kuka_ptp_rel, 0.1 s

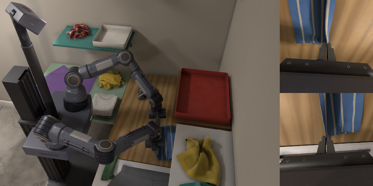R joints 15 85 55 65 -87 72 -43, 609 -62 813, 9 1 -100, 99 5 10, 2. L joints 15 68 26 74 -63 51 -44, 594 168 802, 9 1 -100, -99 -10 -9, 3. Torso joints 562. Base. Camera 681 -927 2154, -13 70 -70, 99 16 -2

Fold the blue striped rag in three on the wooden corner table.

R: PTP_REL {A1 -0.27, A2 -0.16, A3 -0.09, A4 -0.52, A5 -0.42, A6 -0.97, A7 -0.66}
R: GRIP(4.1)
L: PTP_REL {A1 -0.21, A2 -0.25, A3 -0.28, A4 -0.07, A5 -0.69, A6 -0.97, A7 0.47}
L: GRIP(4.2)
